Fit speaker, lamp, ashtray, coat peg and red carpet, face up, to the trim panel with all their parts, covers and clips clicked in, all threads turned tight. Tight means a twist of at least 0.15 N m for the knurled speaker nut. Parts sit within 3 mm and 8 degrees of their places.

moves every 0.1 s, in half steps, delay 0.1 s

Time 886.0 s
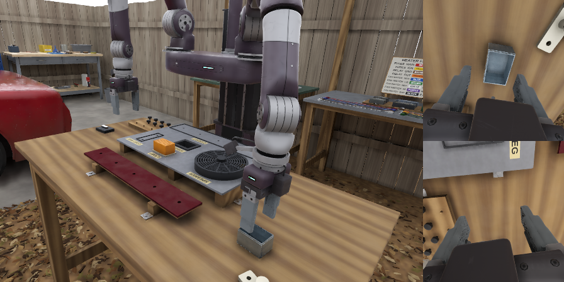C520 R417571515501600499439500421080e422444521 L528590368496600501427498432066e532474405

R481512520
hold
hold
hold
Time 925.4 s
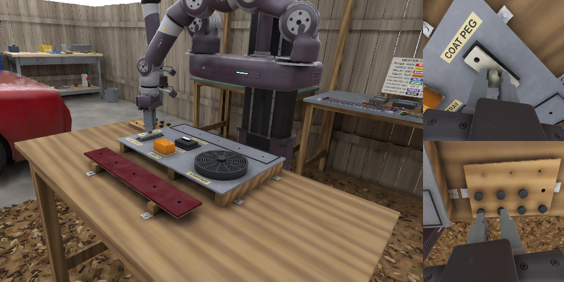C520 R442573555500600500419500559023e444445555 L447583496500600500519500598021e491473481

L503512497
L501510498
hold
L503504499
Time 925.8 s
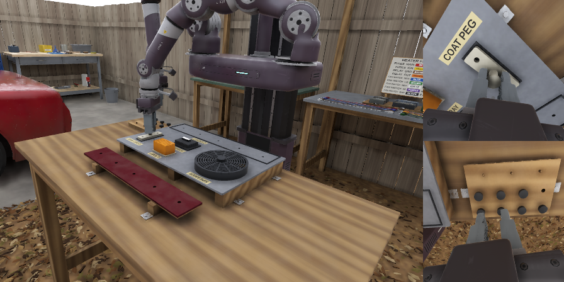C520 R442573555500600500419500559023e444445555 L447585495500600500520500598021e490475481

hold
hold
L503506499
L503508499
L503512499
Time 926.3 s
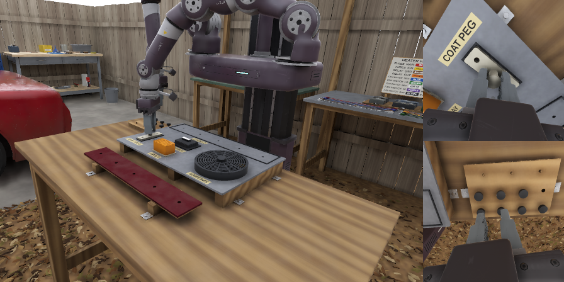C520 R443573555500600500419500559023e444445555 L447586495500600500520500598021e490475481

hold
L503508499
L503504499501500498500
L503502499
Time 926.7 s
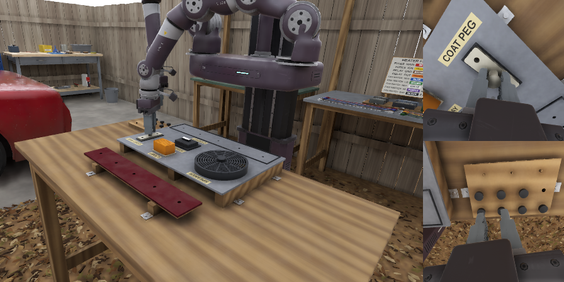C520 R443573555500600500419500559023e444445555 L447586495499600500520500598021e490475481

hold
hold
R503498499500500500513 L503502499500500500514
hold
hold
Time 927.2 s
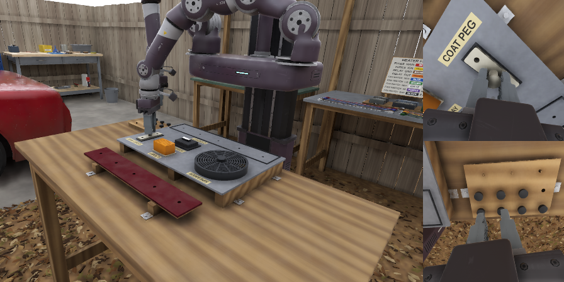C520 R443573555500600500419500559036e444445555 L447586495500600500520500598035e490476481

L503498499
R500500500 L503494497
R495506513502502501500 L507474494
R486514531502504501500 L516454487
